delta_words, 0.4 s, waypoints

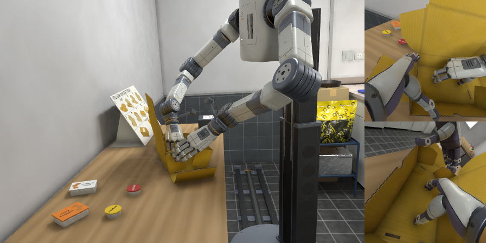R -44 457 1228, -1 100 1, 18 1 -98, 95, tips 15 -8 124, 24 101 125, 6 102 125, -10 41 66, -21 39 60. L 4 394 1132, -29 72 63, 84 -12 53, 96, tips 16 36 107, 21 -131 107, 4 -131 108, -13 -131 105, -31 -125 83. Base. Camera 1275, -2 24 97, 100 7 0

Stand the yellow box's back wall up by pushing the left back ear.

R left 3 down 13 away 3 tipaway 3 open 1t500501501i500499500m496502502r500500500l500500500 L right 3 down 12 near 4 tipnear 1 cw 2 tipright 3t500500500i488511505m500500500r500500500l500500501 B500500500
